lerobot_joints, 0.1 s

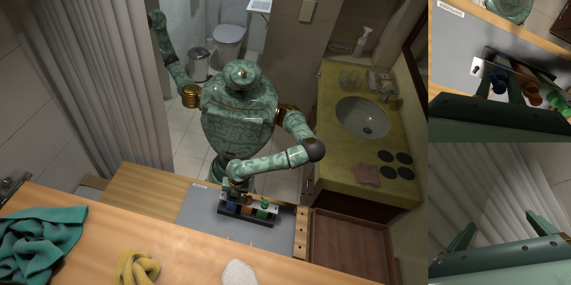R joints 101 140 -13 111 -97 77 14, 107 -549 674, 87 -48 14, -40 -85 -35, 110. L joints 123 23 -117 104 -95 82 -120, 458 84 155, 0 0 -100, -17 98 0, 33. Torso joints 299. Base. Camera 1043 145 1213, -62 -17 -76, -28 96 2
{"right_j1.pos": 100.9, "right_j2.pos": 139.6, "right_j3.pos": -13.0, "right_j4.pos": 110.5, "right_j5.pos": -97.4, "right_j6.pos": 76.6, "right_j7.pos": 14.2, "right_grip.pos": 100, "left_j1.pos": 122.6, "left_j2.pos": 22.7, "left_j3.pos": -116.7, "left_j4.pos": 104.3, "left_j5.pos": -95.1, "left_j6.pos": 81.7, "left_j7.pos": -120.4, "left_grip.pos": 30, "t1.pos": 299.5, "forward.pos": 0.0, "left.pos": 0.0, "turn_left.pos": 0.0}

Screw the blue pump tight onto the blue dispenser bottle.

{"right_j1.pos": 100.9, "right_j2.pos": 139.6, "right_j3.pos": -12.9, "right_j4.pos": 110.5, "right_j5.pos": -97.3, "right_j6.pos": 76.7, "right_j7.pos": 14.2, "right_grip.pos": 100, "left_j1.pos": 122.6, "left_j2.pos": 22.9, "left_j3.pos": -116.6, "left_j4.pos": 104.4, "left_j5.pos": -94.7, "left_j6.pos": 81.8, "left_j7.pos": -121.2, "left_grip.pos": 39, "t1.pos": 299.3, "forward.pos": 0.0, "left.pos": 0.0, "turn_left.pos": 0.0}
